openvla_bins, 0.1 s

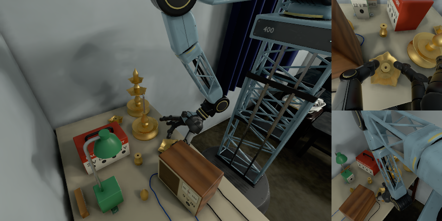R 33 143 783, -71 67 21, -37 -61 70, 37, tips 0 -31 176, 30 124 157, 0 29 178, -30 125 157. Camera 1415, 4 -79 -61

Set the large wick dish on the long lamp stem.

128 134 132 128 128 128 61 128 128 128 128 128 128 128 128 128 128 128 128
